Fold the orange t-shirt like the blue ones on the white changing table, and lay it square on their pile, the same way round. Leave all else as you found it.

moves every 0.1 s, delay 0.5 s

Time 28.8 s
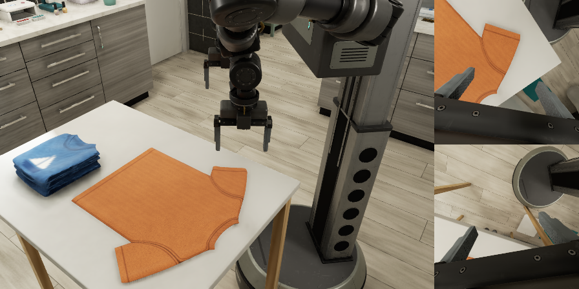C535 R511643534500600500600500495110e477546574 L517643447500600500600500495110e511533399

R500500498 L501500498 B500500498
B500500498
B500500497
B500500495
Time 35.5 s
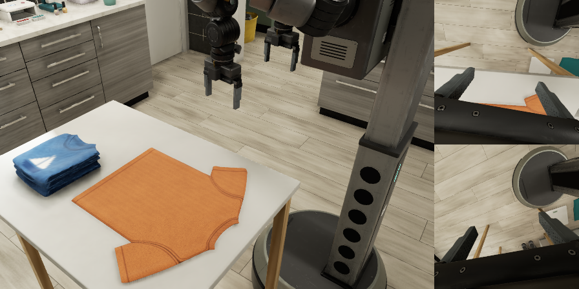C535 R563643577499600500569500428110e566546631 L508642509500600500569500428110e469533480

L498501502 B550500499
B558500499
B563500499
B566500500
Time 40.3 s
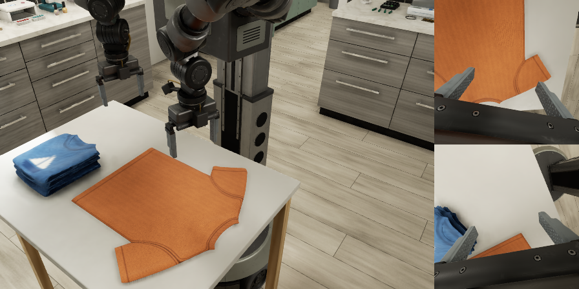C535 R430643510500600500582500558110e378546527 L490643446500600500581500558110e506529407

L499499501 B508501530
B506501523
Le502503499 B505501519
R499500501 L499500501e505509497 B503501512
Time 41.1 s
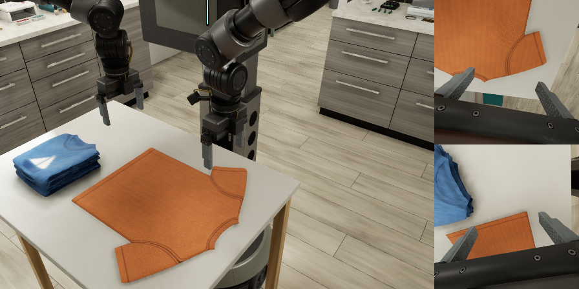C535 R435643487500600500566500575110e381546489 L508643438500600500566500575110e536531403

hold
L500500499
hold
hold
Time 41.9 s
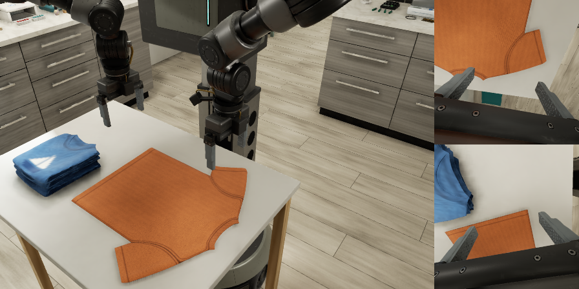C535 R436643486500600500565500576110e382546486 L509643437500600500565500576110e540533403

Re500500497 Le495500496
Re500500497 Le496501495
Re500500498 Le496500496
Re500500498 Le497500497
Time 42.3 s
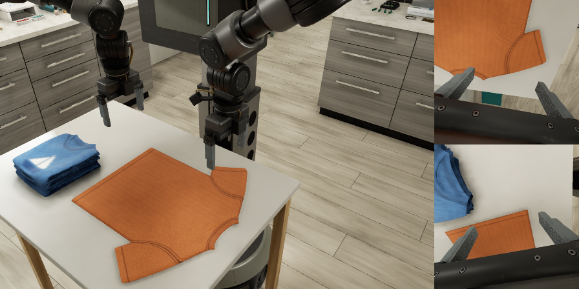C535 R436643486500600500565500576110e382546486 L509643438500600500565500576110e540533403

R500499500e500499499 L500499500e498499498
Re500498499 Le499499498
hold
hold
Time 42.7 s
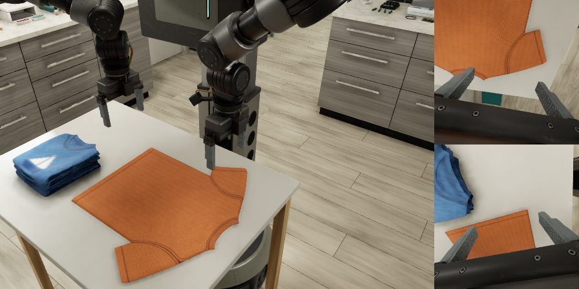C535 R436643486500600500565500576110e382546485 L509643438500600500565500576110e539533402

hold
hold
hold
R507505500500500500488 L503509506500500500488e500516498
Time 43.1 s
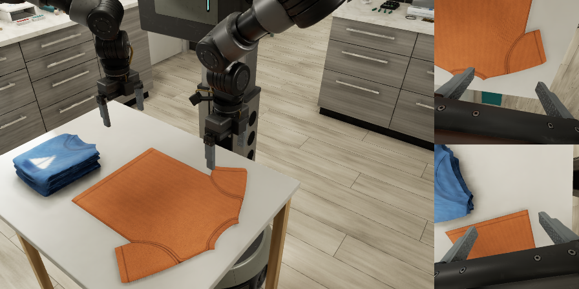C535 R436643486500600500565500576110e382546485 L509643437500600500565500576110e538533401

R514512500500499500470 L505519512500499500472e499533496
R521519500 L508529517e502550494
R523522499500499500460 L509531518500499500465e504555496
R523525499500498500466 L510533521500499500500e505560500
R521528500500498500460 L511533523500498500474e506559503
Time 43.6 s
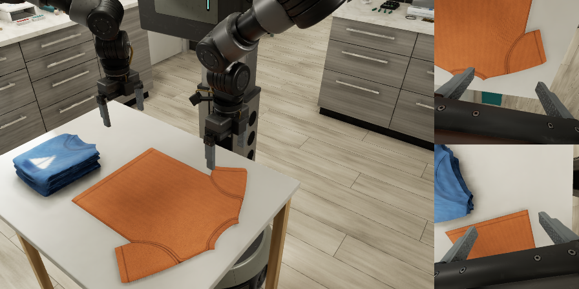C535 R436643486500600500565500576110e382546485 L509643437500600500565500576110e538533400

R517528500500498500500 L511530524e503551505
R515530500500498500482 L512528524500498500488
R511529500 L512524522e501538508
R508527500499499500500 L511520520500499500500e504536509
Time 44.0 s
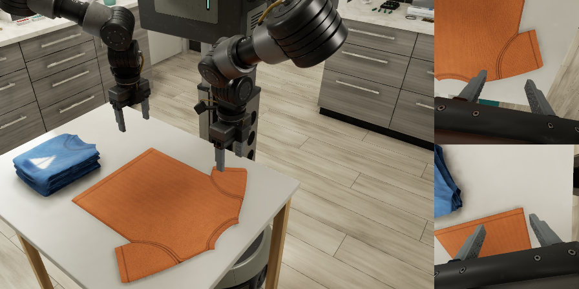C535 R443650485500600500564500577072e389552480 L512653444500600500564500577063e538548399

R504524500499499500500 L510515517e503529508
R503520501 L508511514500499500500e500521507
R501512501500499500500 L505506509
R500505500
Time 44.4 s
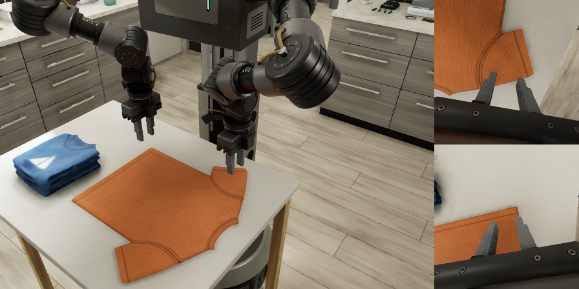C535 R450661485500600500562500578032e396563477 L516665453500600500562500578036e539568400

hold
R500500500
hold
R500502501 L500502500
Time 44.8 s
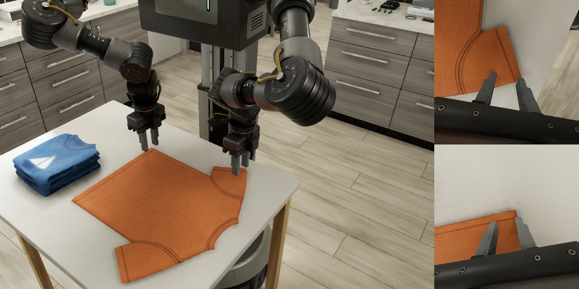C535 R452670485500600500561500579032e399571478 L520671459500600500561500579036e540580403

R499506501 L500506500
R499509501 L500509500
R500509500 L500509500
R500507500 L500507500
R500505500 L500505500
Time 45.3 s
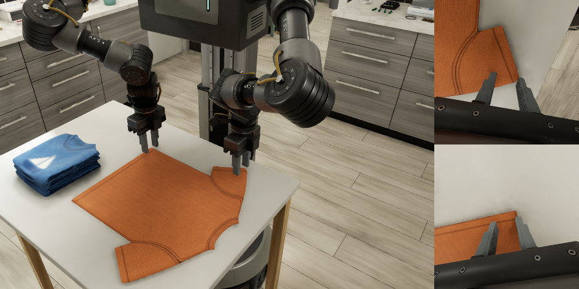C535 R452671485500600500561500579032e399572478 L520671459500600500561500579036e540581404

hold
hold
hold
hold
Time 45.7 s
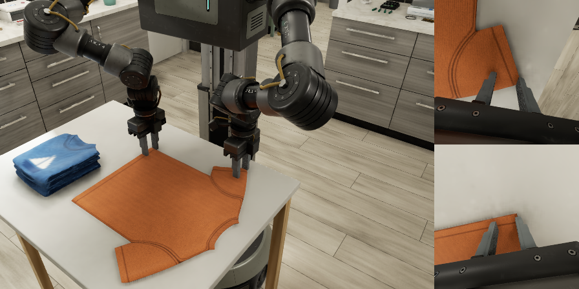C535 R452674485500600500561500579032e399575479 L520674459500600500561499579036e542583404

hold
hold
hold
hold
hold
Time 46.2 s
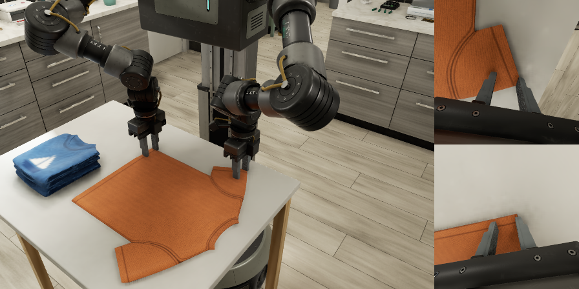C535 R452675485500600500561500579032e399576479 L520675459500600500561500579036e543584405

R499502499500500500493 L499501499500500500492
R498502498500500500490 L498501498500500500490
L498501497500500500490
R498501498501500499492 L498501497500500500490
R497501497 L498501496499500500490
R497502497500500500496 L498501497500500500494
R497501497 L497501497
R498501498500500500497 L497501497500500500497
R497501497 L497501496
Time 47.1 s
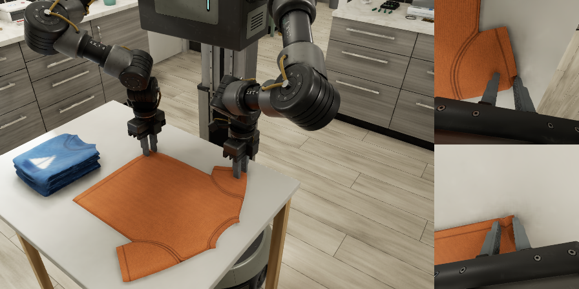C535 R451674485500600499561501579016e399575479 L520675459500600500561500579019e543584405

R497501497 L498501496
hold
hold
hold
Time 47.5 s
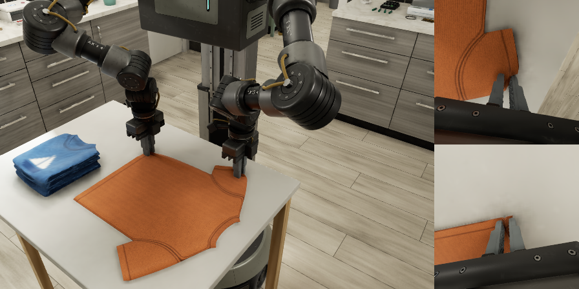C535 R450674484500600500561500580006e398575479 L519675458500600500561500579006e544583404

R500501500500500500495 L499501499500500500495
hold
R499501499
hold
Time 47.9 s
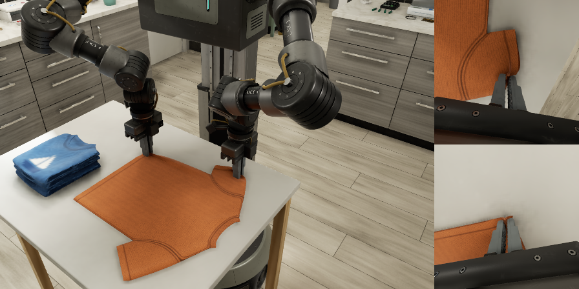C535 R450674483500600500561500579006e397575480 L518675457500600500561500579006e544583404

L500501499
R500501500
hold
hold
R500499499502500499500 L498494497501499499500
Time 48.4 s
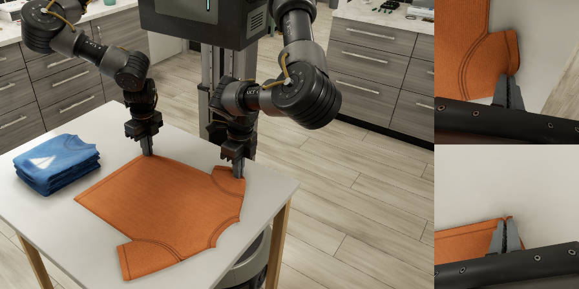C535 R450674483500600500561500579004e397575480 L518675457500600500561500579003e544582404

R499496499503500498500 L496486495502499498500
R498494498504500497500 L494480493503500497500
R498494498505500496500 L493478491504500497500
R497494497506500495500 L490478488504500497500
R497494496506500495500 L489478485505500496500
R497494495506500495500 L486479482505500496500
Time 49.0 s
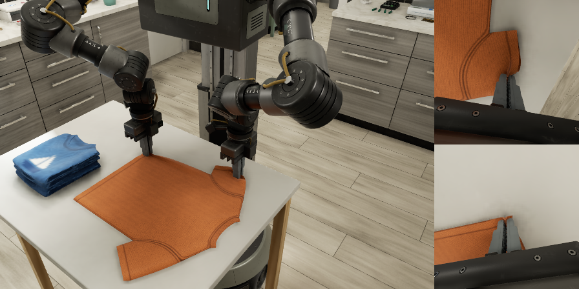C535 R450674483501600501561499579004e396575480 L518673456500600501561499579003e544582404

R496495495507500495500 L484479479505500496500
R495495495507500495500 L481481476505500496500e497473496
R495495494507500495500 L480484474505500496500e495475497
R495495494507500495500 L478488472505500496500
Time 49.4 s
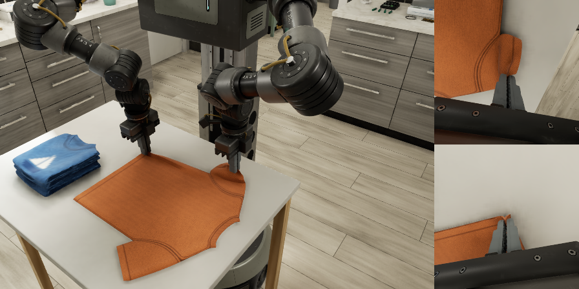C535 R449672482506600508560490579004e393573481 L515665452504600506561493579003e542573401

R495496493508500494500 L477491471505500496500
R494498493508501494500 L477496470506500496500
R494499492507501494500 L477500470505500496500
R494500493507500495500 L478505471505500496500
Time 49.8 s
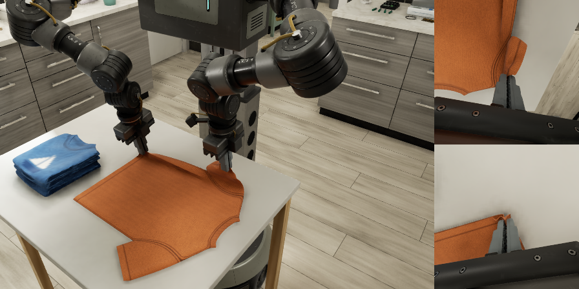C535 R447670480512598516559479578004e389571483 L508657444510599512560484578003e542562399

R495500493507500495500 L479508472505500496500
R496502494507500495500 L481512474505500496500
R496503495507500495500 L483515477504500496500
R496504496507500495500 L485518480504500496500
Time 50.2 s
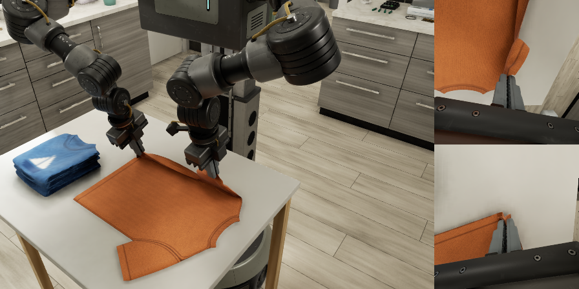C535 R445668477520595526558467575004e386570484 L500655433515597520559475577003e538556399

R496503496506500495500 L486519483504500497500
R497503497505500495500 L489519486504500497500
R498503497505500496500 L491519488504500497500
R499504498505500496500 L493518491503500497500
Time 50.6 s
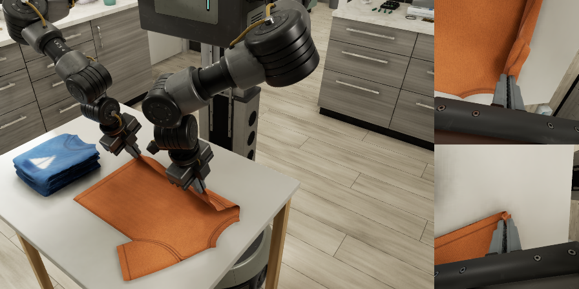C535 R443669475526590534555457571004e386571484 L492658422520594526558467575003e530558400

R499504498504500497500 L495517493502500498500
R500503499503500498500 L497511497501500499500
R500501500
hold
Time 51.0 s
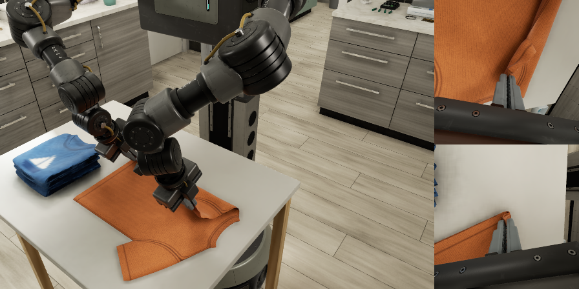C535 R442670473532585541552448568004e388573484 L487665416524592532556460572003e519563403

hold
hold
hold
R499499499500500500510 L500499499500500500510
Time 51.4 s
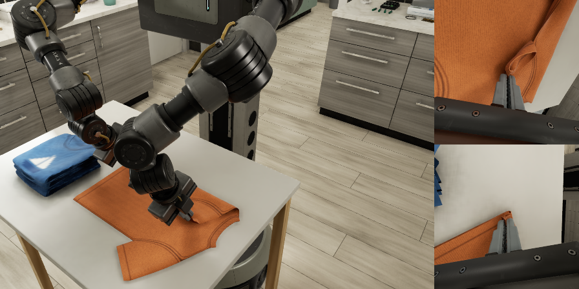C535 R442671472535582545550443565004e391575483 L485671414527590534555456571003e511569406

R498498499500500500518 L499498498501500500521
R498497498 L498497497
R497496497500500500508 L496496496500500500523
R496495494 L495496494
R494495492 L493496491
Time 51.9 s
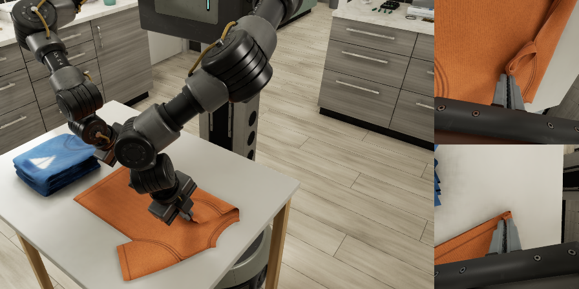C535 R442671472535582545550443565004e391575483 L485671414526590534555457571003e511569406

R492495489 L491496488
R489494486499500501500e504489495 L489494485
R488490483495500504500 L487491483497500502500e489490503
R487485482490500508503 L486486482493500504503
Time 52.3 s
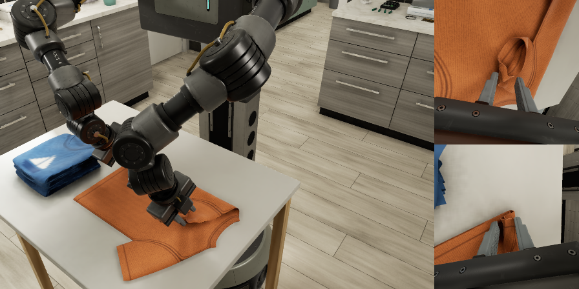C535 R441670472535582545550443565030e391574483 L484670413526590535555456571034e511568407

R486478480485500511500 L485479481490500507500
R486472478483500512500 L485473481489500509500
R486468475483500513500 L485469480488500510500
R487469476484500512500 L487469482488500509500
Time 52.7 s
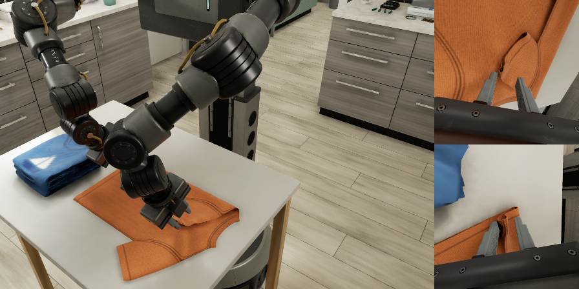C535 R438668468535582545550443565030e392572481 L481668408526590535555456571034e506568409

R491480484490500508500 L491479488492500506500
R496491493 L496490495496500503500
L499499499
hold
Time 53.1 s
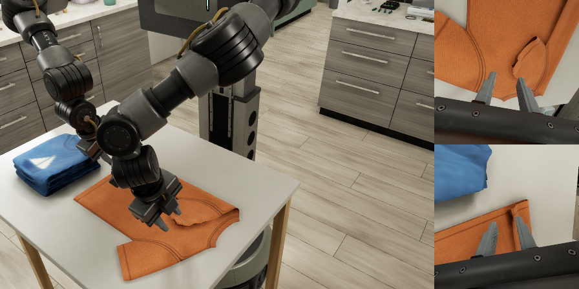C535 R432661460524592530556461573033e387561482 L475661401519595525558469575037e508560406

hold
R495500494499500501500 L495500494500500501500
R489500487498500502500 L490500487499500501500
R483501481497500502500 L485502480498500502500
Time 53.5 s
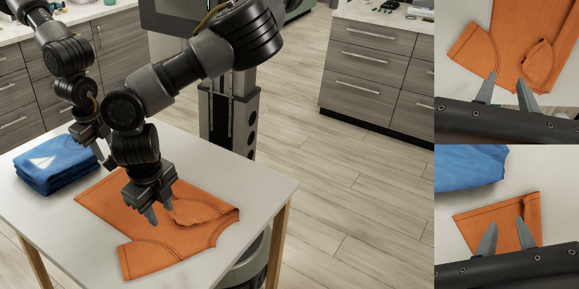C535 R429652454513598517560479577033e386553482 L472652396511598514560483578037e514553404

R481503479496500502500 L483504477497500502500
R481506478496500503500e506499496 L481506477496500502500
R483509478496500504500 L482509477496500503500
R484513480495500504500 L484513479496500503500
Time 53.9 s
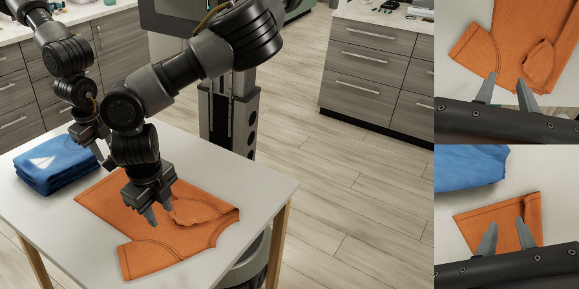C535 R429653453513598516560479577033e386553482 L471652395510599514560483578037e514553404

R485517483495500503500 L487517481496500503500
R487521485495500503500 L488521484496500503500
R489523488496500503500 L489523487496500503500
R492525491496500504500 L492525490496500503500
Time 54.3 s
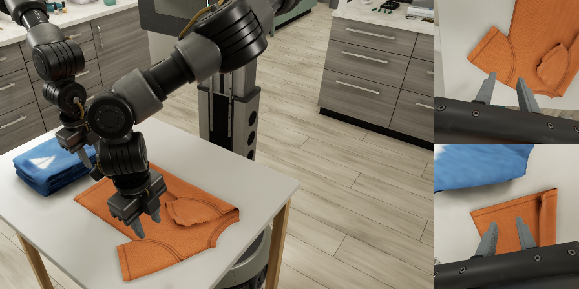C535 R422654445510599512560484578033e387552481 L465654387508599510561487579037e507555406

R495525493496500503500 L495525493496500502500
R497523496496500503500 L498523495497500502500
R498521498497500502500 L498521497497500502500
R499516500498500501500 L499517498
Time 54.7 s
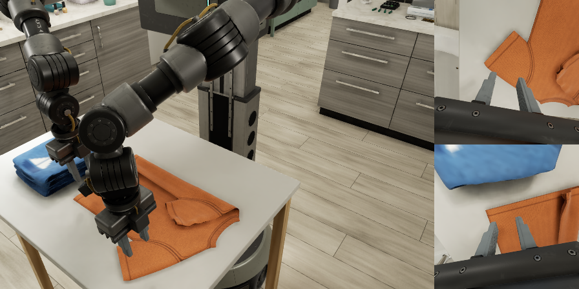C535 R416660438505600506561492579033e390556480 L459660380504600506561493579037e500561410

R499512500 L500512499
R500507500 L500508500
R501505500 L500504500
R500502500500500500497 L500502501500500500497
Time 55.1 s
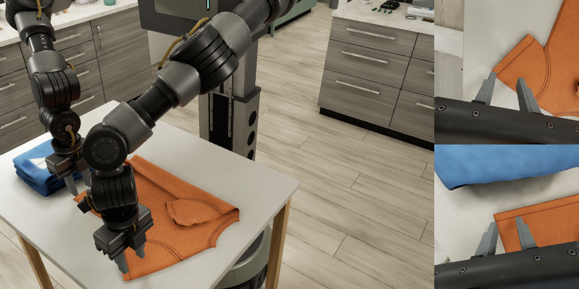C535 R413669435501600502561498579033e392563480 L457669377501600502561498579037e496570414

L500501501500500500509
hold
hold
hold
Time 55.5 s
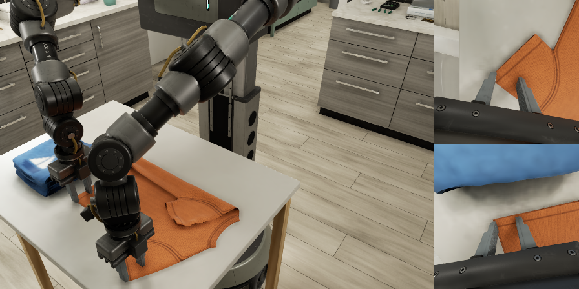C535 R413674435500600500561500579033e393567480 L457674376500600500561500579037e496574416

hold
R500502500499500500503
hold
hold
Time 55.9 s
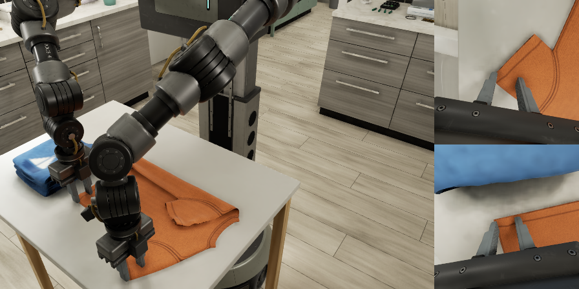C535 R413675435500600500561499579030e393567480 L457675377500600500561500579035e496574416

hold
hold
hold
R501502501 L501501501
R501502502500500500493 L501501502500500500493
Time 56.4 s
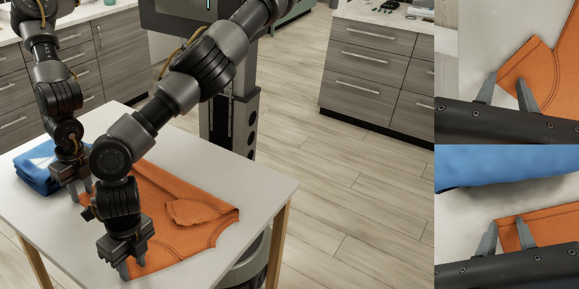C535 R413674435500600500561500579033e393567480 L457675377500600500561500579036e496574416

R502502503 L502501503
R502502503500500500490 L503501503500500500490
R502502503 L503501503500500500490
R502502503500500500493 L503501502500500500490
R503501504 L502501502
R502501503500500500496 L502501503500500500495
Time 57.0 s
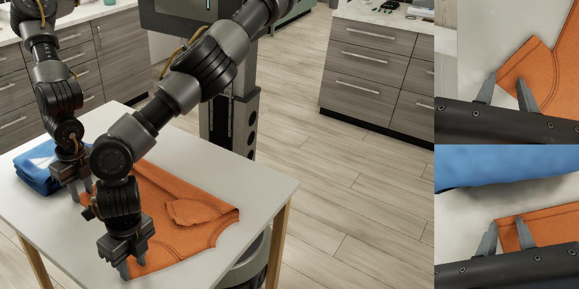C535 R414674436500600500561500579026e393567480 L457675377500600500561500579036e496574415

R502501503 L503501503
R502502503500500500496 L503501503500500500496
L502501502
L501501501
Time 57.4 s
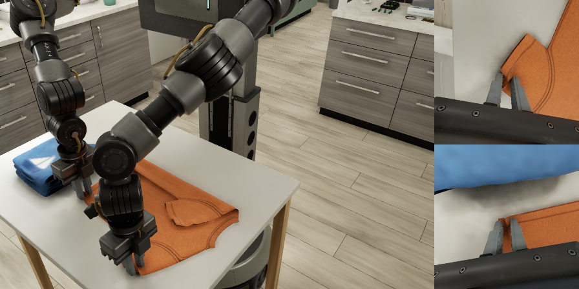C535 R414674437500600500561500579015e392567480 L458675378500600500561500579016e499573414

R501501501e502498497
L501501500
hold
hold
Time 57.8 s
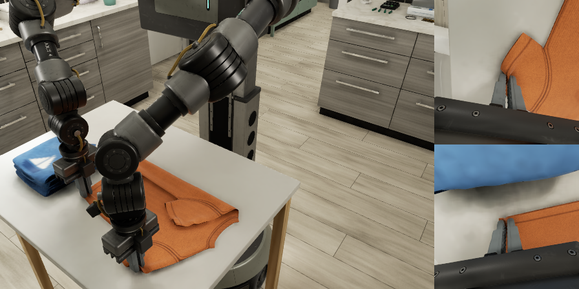C535 R415674438500600500561500579005e392567480 L459675379500600500561501579005e501572412

hold
hold
hold
hold
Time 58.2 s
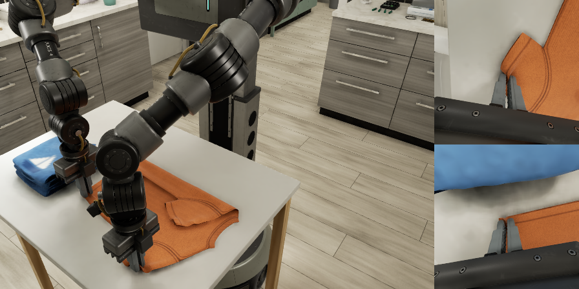C535 R415674438500600500561500579005e392566480 L459675380500600499561501579005e502572412

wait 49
R500499501499500501500 L502494502499500500500
R501496502497500502500 L504486505498500501500
R502494503496500504500 L506480507497500503500
R502493503495500504500e493499503 L508478509496500504500
R503494504495500504500e493501504 L510478513495500504500
R503494504494500504500e492502505 L511477515495500503495
R503494505494500505500 L512477519495500504500
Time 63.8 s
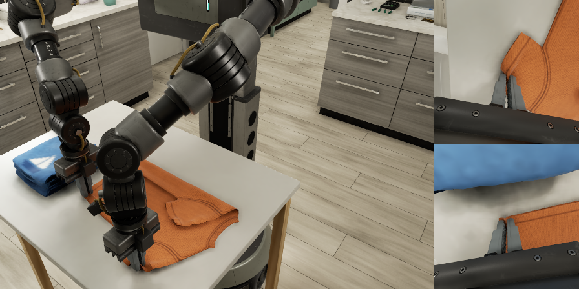C535 R415674438499600499561501579005e392566480 L460674380500600499561501579005e502571411

R503494506493500505500 L516479521496500504500
R505495507493500506500 L519480524495500504500
R506495507493500506500 L521483526495500504500
R506496507493500506500 L522486528495500504500
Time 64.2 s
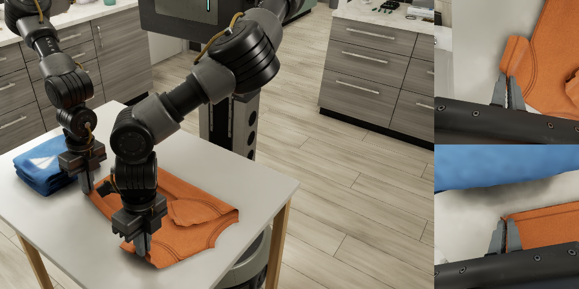C535 R416672439494600492561510579005e389565481 L463665384495600493561509579005e514563405

R506496508493500505500 L522491530495500504500
R506498508493500505500 L522495531495500504500
R506498508493500506500 L522499530494500504500
R506500508493500506500 L523503529494500504500
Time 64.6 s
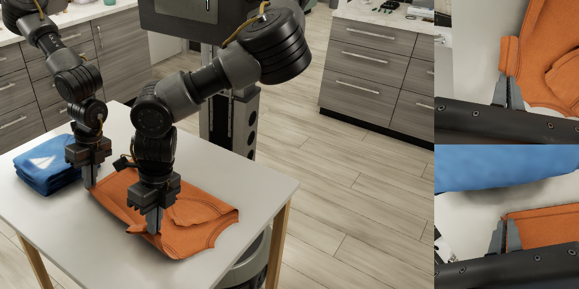C535 R418670441487598483560521577005e388564482 L469657392490599486560517578004e527557401

R506500507493500506500 L522508528494500504500
R505502507493500505500 L520511526495500504500
R504503507493500505500 L517514524495500504500e506517501
R504504506493500505500 L515516520495500504500e506519502
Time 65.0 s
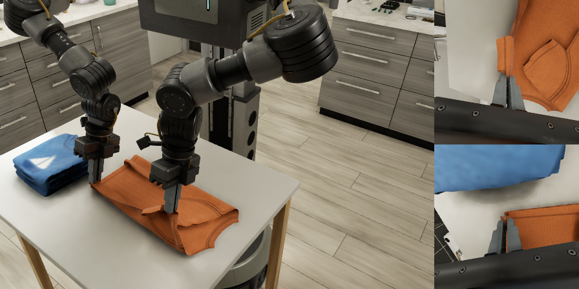C535 R420669444480595474558532575005e389564481 L477654403484597479559526577004e537555399

R503504505494500505500 L513518518495500504500
R503504503494500505500 L511518514495500504500
R503504503495500504500 L509518512495500504500
R502504503495500504500 L507518509496500503500
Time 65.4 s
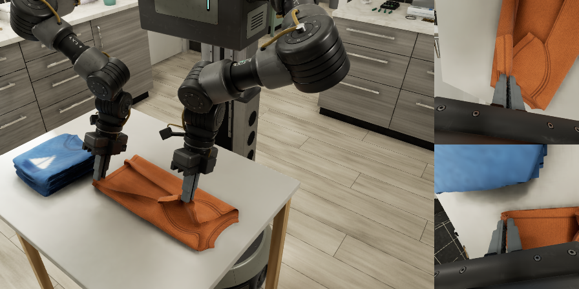C535 R422669447474590466555543571005e393566480 L486657414479594472557535574004e542560399

R501503502496500503500e513504496 L506516507497500502500
R501502501497500502500
L502504501499500501500
hold
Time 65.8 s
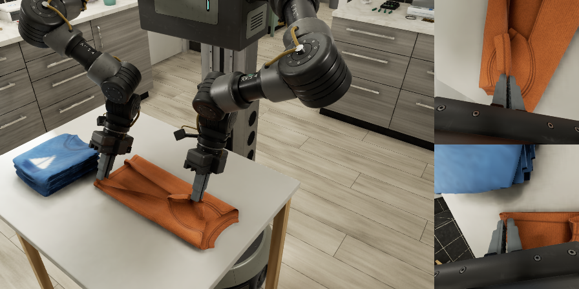C535 R423670449468585459552552567005e398570478 L490663420474590466555543572003e545568400

hold
L499499500
hold
hold
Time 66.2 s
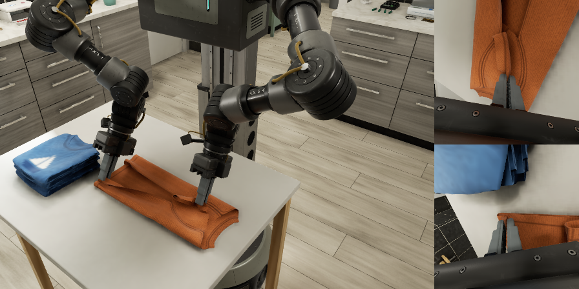C535 R424671449465582454550557565005e402572477 L492668422472589463554546570003e549576402

hold
hold
hold
hold
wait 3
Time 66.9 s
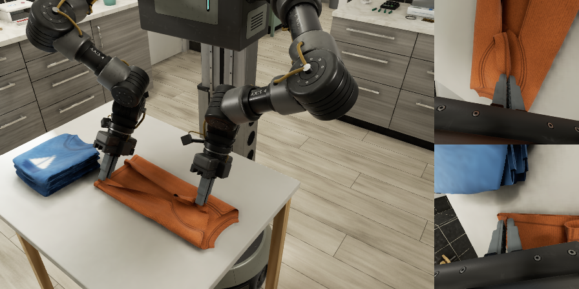C535 R424671449465582454550557565005e403573477 L492668422472588463554547570003e550576402

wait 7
L498500498
R500500501500500500507 L496501496500500500510
R500499501 L496500496500500500508
R501498502500500500517 L499499499500500500518
R502497503 L502497503
R504496504500500500508 L504496506500500500520
R505495506 L506495508
R506496507 L507495510500500500520
R508497511 L510496513
